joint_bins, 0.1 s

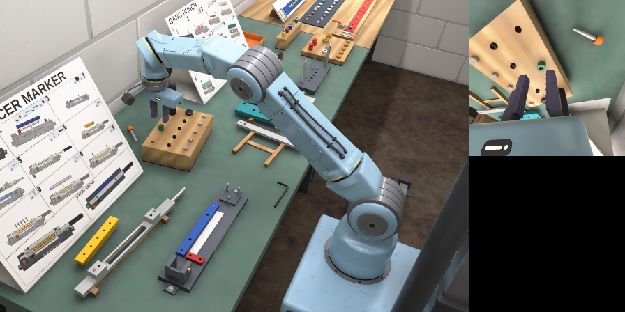R joints -4 49 -23 63 -7 86 52, 695 -80 969, -1 1 -100, 100 -9 -1, 27. Torso joints 473. Base. Camera 85 862 1717, 28 -73 -62, -90 -42 9

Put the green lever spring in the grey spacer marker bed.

128 128 128 128 128 128 128 96 128 128 128 128
